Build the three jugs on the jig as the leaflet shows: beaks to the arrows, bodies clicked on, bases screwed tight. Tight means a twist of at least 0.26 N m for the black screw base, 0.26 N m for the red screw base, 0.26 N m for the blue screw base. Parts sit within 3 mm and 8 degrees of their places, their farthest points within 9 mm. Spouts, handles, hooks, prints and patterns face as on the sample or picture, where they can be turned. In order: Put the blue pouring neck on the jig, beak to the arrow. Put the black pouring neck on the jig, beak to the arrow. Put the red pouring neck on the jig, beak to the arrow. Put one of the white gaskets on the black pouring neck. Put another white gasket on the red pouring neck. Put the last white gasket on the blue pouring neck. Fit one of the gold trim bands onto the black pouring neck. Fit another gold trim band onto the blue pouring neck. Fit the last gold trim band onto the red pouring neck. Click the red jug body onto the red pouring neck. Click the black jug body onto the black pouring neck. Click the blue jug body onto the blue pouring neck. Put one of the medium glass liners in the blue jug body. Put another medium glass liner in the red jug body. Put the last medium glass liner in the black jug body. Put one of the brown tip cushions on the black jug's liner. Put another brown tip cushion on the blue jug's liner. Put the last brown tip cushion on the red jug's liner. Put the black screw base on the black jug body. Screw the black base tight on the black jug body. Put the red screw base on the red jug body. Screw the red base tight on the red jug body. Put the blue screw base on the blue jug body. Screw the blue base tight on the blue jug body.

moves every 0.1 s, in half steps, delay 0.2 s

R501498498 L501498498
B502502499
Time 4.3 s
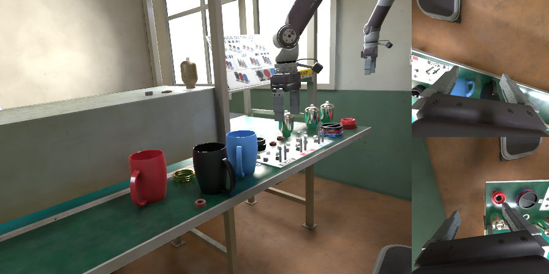C515 R721538657500600501435501424094e727433607 L556548467500600500435500424094e604440468

B508507497
B515514495
B523522493
B530528490
B537533488
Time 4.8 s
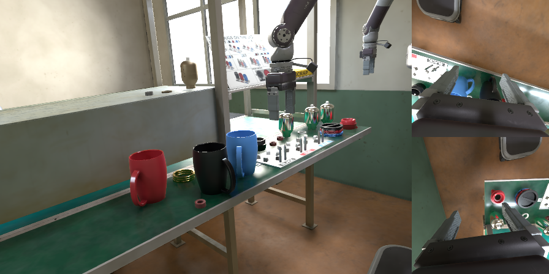C515 R717539656500600501434500425094e720433606 L549547469499600500434500425094e595440469

B542538486
B545542485
B548544484
B550546483
B550546483
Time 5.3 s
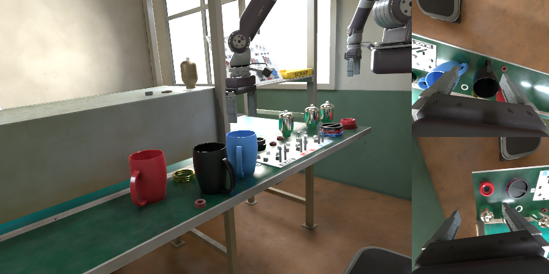C515 R693538655500600501430500429094e695433605 L516548477499600500430500428094e563440475

B549545483
B548543484
B544540486
B539537487
B533531488
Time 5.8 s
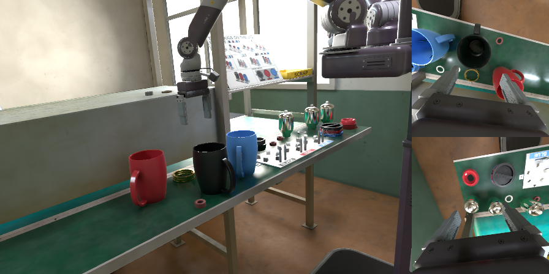C515 R670538655500600501426501433094e672433605 L482548487500600500426500432094e534440481

B528525490
B520518493
B513512496
hold
hold
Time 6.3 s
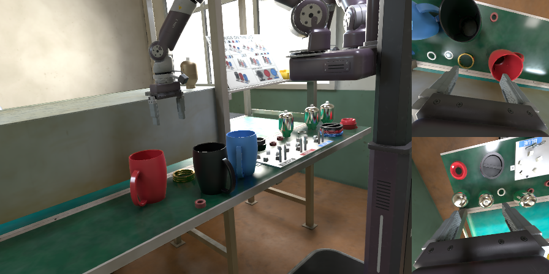C515 R655538656500600501424501435094e654433606 L461548495500600500424500435094e511440488

hold
R482508484500496500500 B500500500
R453516470500494500500
R429524455500490500500
R421528446500488500500
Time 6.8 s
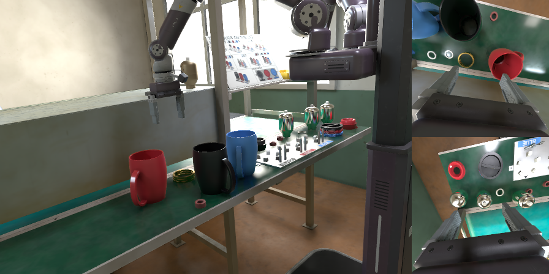C515 R652540654500600501425500434094e651433606 L462547495499600500424500435094e509440488

R419530437500488503500
R419530437500488503500
R419530437499488502500
R417530441499488502500
R415532439500488503500
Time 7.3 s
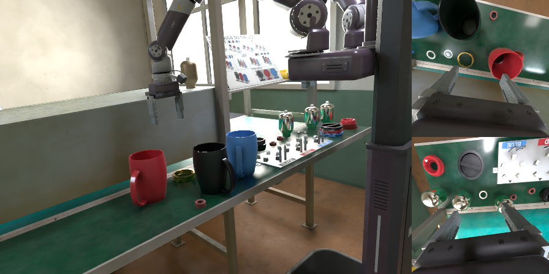C515 R630548640500600501432501427094e639432603 L461548495500600500424500435094e508440489

R415532439500488503500
R417530441500488503500
R418532439499486502500
R420532440499486502500
R417532441500488503497
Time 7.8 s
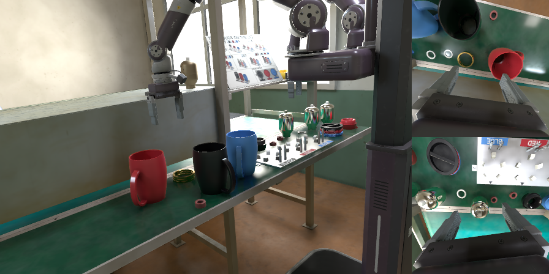C515 R607557624499600501441500419094e622435599 L461548495500600500424500435094e509440489

R417532441500488503500
R417532441500488503500
R419532442500488503500
R417532441500486503500
R417530441499486502500
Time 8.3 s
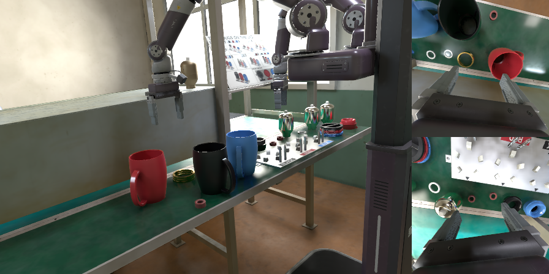C515 R584566608499600501450500413091e603442591 L461548495500600500424500435094e509440489

R417530441499488502500
R416532442500488503500
R416532442500488503500
R417532441499488504500
R417532441499488504500
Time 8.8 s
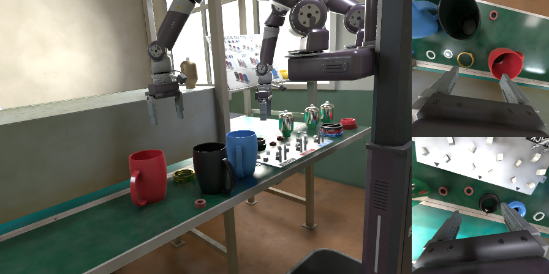C515 R562575592498600501461501408091e587452579 L461548495500600500424500435094e509440489

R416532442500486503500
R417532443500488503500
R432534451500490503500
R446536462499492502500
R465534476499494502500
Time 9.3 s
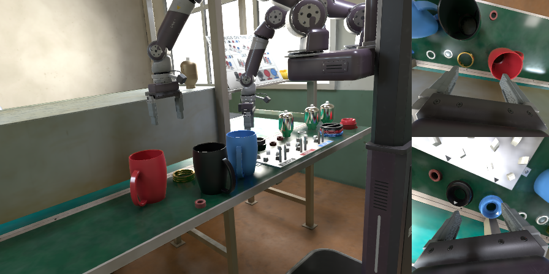C515 R539584576497600502471501404091e576465566 L461548495500600500424500435094e509440489

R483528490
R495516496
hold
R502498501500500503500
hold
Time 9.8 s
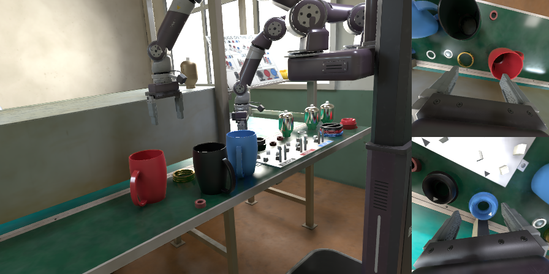C515 R533591572497600501475500403091e573476561 L461548495500600500424500435094e509440489

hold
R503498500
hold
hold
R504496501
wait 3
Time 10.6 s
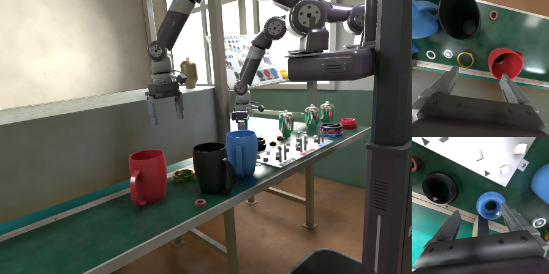C515 R533591572496600501475500403091e573476561 L461548495500600500424500435094e509440489

R489498484500500497500
R477498470498500496500
R476500469498500496500
R480500477498500496500
R491498488
hold
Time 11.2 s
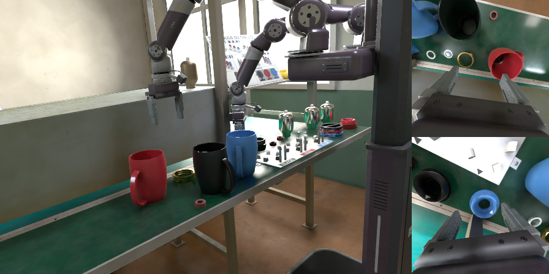C515 R529591567499600500475500403091e571479558 L461548495500600500424500435094e509440489

hold
hold
hold
R501520498
R500538500
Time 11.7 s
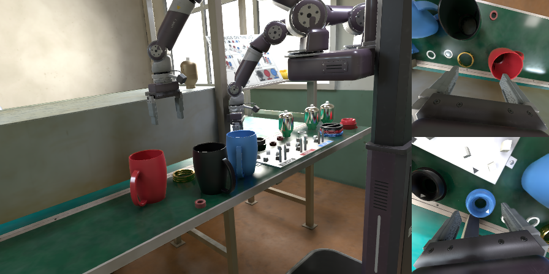C515 R527591566500600500475500403091e571480557 L461548495500600500424500435094e509440489

R503544500
R503536500
R503530500
R503520500
R503510500
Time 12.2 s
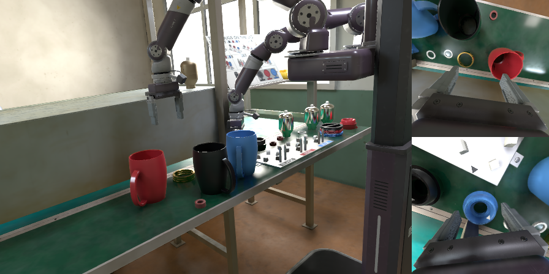C515 R527600566500600500475500403091e572490557 L461548495500600500424500435094e509440489

hold
hold
R503498500500500500478
hold
hold
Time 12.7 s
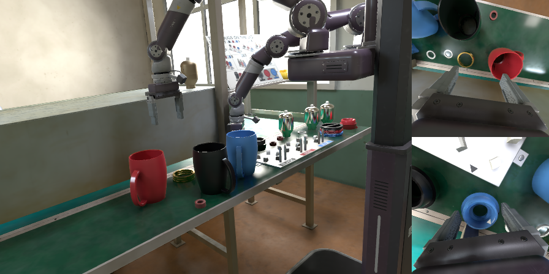C515 R527603566500600500475500403091e572493557 L461548495500600500424500435094e509440489

hold
hold
R503496500502500501495
hold
R503498500500500500500
hold
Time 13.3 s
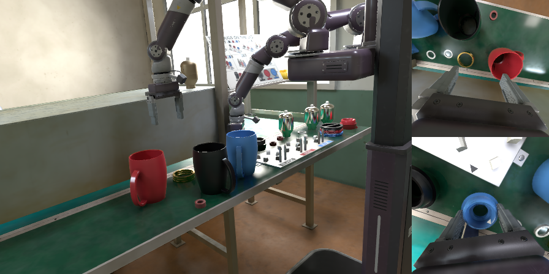C515 R527603566500600500475500403072e572493557 L461548495500600500424500435094e509440489

hold
R503486500
R506470502
R520450507500506500500
R539436514500516500500
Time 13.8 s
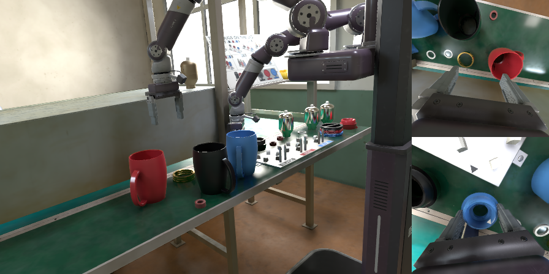C515 R527601566500600500475500403072e572492557 L461548495500600500424500435094e509440489

R563436522500524500500
R581448528500532497500
R592466531500536497500
R593482532500536497500
R595492533501536498500
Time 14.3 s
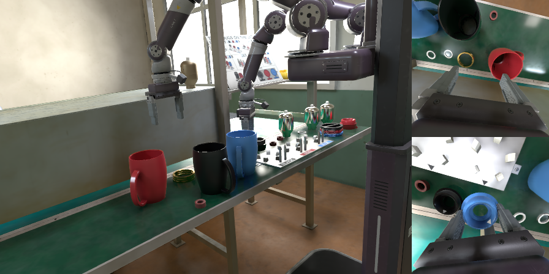C515 R541587571499600500456500410072e574470561 L461548495500600500424500435094e509440489

R595496533500538500500
R595498533500538500500
R594498535501536498500e526484549 Le499504502
R594498535501536498500
R593498532498538499500
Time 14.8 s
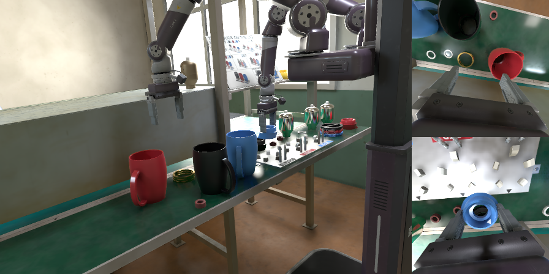C515 R568586581499600500426500432072e582460574 L461548495500600500424500435094e509440489

R593498532498538499500e537494558 Le499504502
R593498532500538500500e542498561 Le500504500
R592500534500536500500
R594500535501536498500
R592498534501536498500
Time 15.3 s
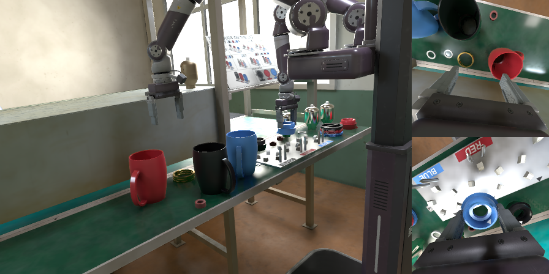C515 R590585589499600500409499458072e591459587 L461548495500600500424500435094e509440489

R589500531501536498500
R580508527501532498500
R568514523501526498500
R544522515500516500500
R522524507500508500500
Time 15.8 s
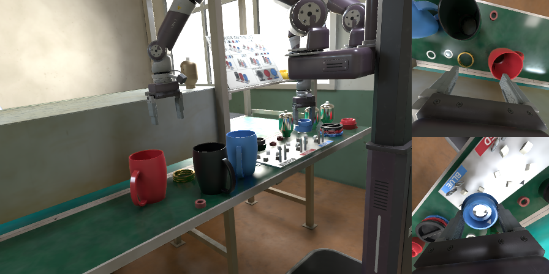C515 R614587598500600500400500491072e612460604 L461548495500600500424500435094e509440488

R508516503
hold
hold
hold
hold
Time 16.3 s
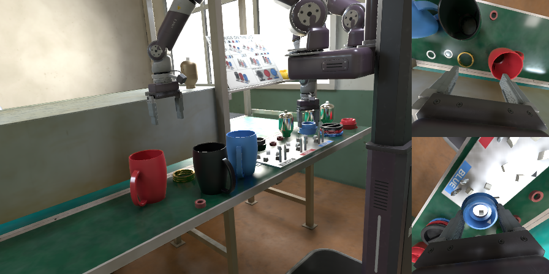C515 R617591599500600500400500494072e614464606 L461548495500600500424500435094e509440488

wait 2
R500518497500502500500
R497536498
R498538499500502500500
R502530501
R503524500
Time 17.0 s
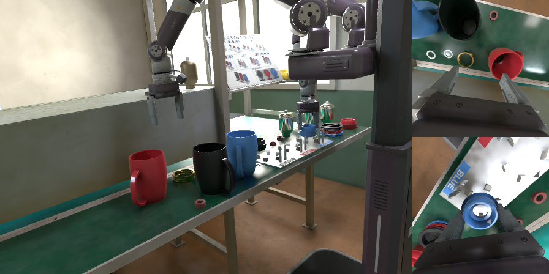C515 R616596599500600500400500495072e613470606 L461548495500600500424500435094e509440489

R504518498
R501508498
R501502498
hold
hold
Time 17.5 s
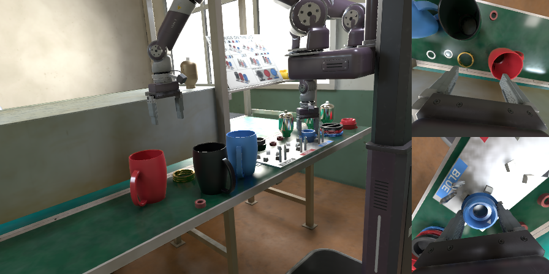C515 R616601599500600500400500496072e613474606 L461548495500600500424500435094e509440489

R503502500500500500517
hold
hold
hold
R500486500 L511502508
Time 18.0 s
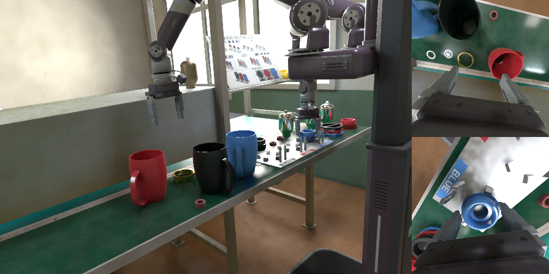C515 R616601599500600500400500496089e613475606 L461548495500600500424500435094e509440489

R500468500 L528508526
R512458507500504500500 L548514546
R528460519500512500500 L563520559
R550470533500522500500 L571524568
R570480547500530500500 L573526572
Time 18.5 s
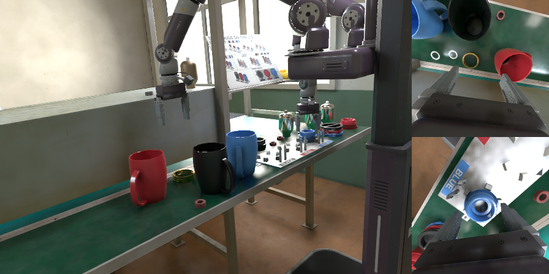C515 R618594600500600500400500498089e614469606 L467551502500600500424500435094e510439492

R579490554500536500500 L573524572
R584494555500538500500 L573526569502500501500
R585494556501538498500 L573526569
R583492557500538497500 L570526570
R583492557498538499500 L570526570
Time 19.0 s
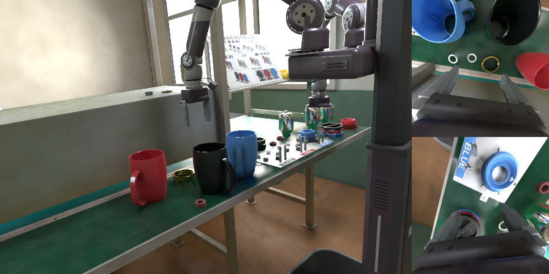C515 R637590613499600500404499528089e635464613 L487558521499600500424499435094e517439506

R583494557500538500500 L570528570
R583494557503538500500 L572528571503500500500
R583494557503538500500 L572528571
R584494555500538500500 L570528570503500500497
R584492555500538500500 L569526569
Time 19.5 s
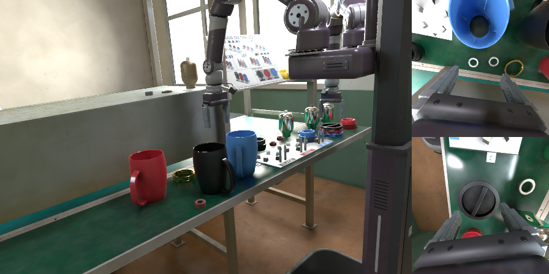C515 R659589629500600500419500559089e656463615 L506566541498600500424499435094e525443522

R584492555501538498500 L570526570
R581492555500536497500 L569526571
R574496551500534497500 L569528571
R566504545501530498500 L569528571e549532554
R549512532501522498500 L567528570
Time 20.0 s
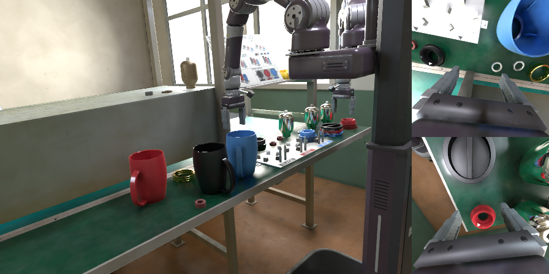C515 R682587644500600499445500583089e671467614 L525574560498600501424499435091e538450537

R527520518501512498500 L567528570
R510518507 L569528569503500500500
R503508500503502500500 L569528569
R500500497 L562528564
L552532554
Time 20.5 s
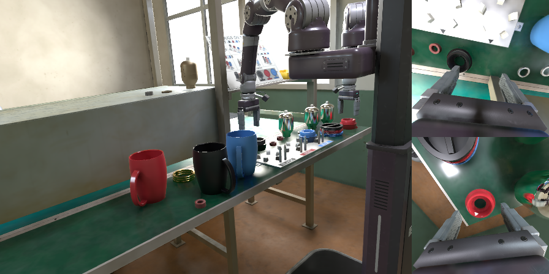C515 R691592651500600499457501590089e677476614 L544582579498600501424499435091e552460549

L535532536
L517530520
L507522508
L500510500502500501500
L498500499
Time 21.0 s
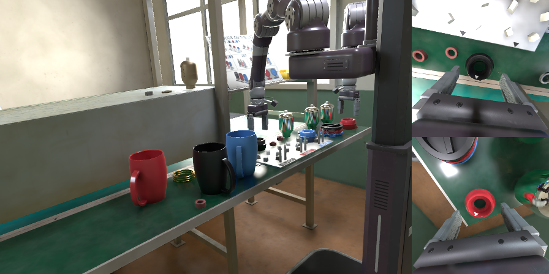C515 R691592651500600500457500590089e677476614 L554590590499600501424500435091e561472554

hold
hold
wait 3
R496496495 L498496496
hold
hold
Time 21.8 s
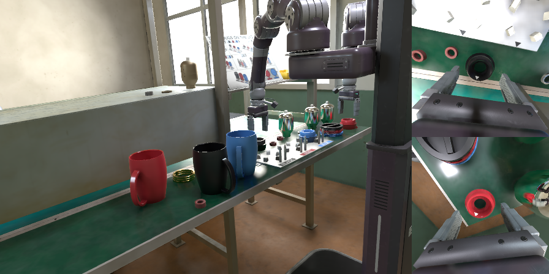C515 R691592651500600500457500590089e677476614 L554591590498600502424500435091e562473554

hold
L497520500
L495540504
L495544504
L497540500
